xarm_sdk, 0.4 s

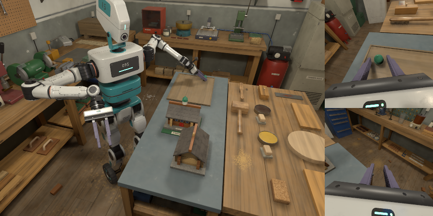R 556 -366 206, 74 -27 -61, -34 -94 0, 36. L 194 753 35, 44 63 -64, 82 -58 0, 58. Base. Camera 1220 -574 881, -63 51 -59, 63 78 1
right.set_servo_cartesian([555.5, -365.6, 205.8, -179.6, -52.1, -20.3])
right.set_gripper_position(240)
left.set_servo_cartesian([193.5, 752.9, 34.6, -179.8, -50.3, 54.5])
left.set_gripper_position(388)
base.move(0.0, 0.0, 0.0)

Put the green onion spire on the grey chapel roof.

right.set_servo_cartesian([555.5, -365.5, 205.8, -179.6, -52.1, -20.3])
left.set_servo_cartesian([193.8, 753.2, 34.9, -179.8, -50.3, 54.5])
left.set_gripper_position(136)
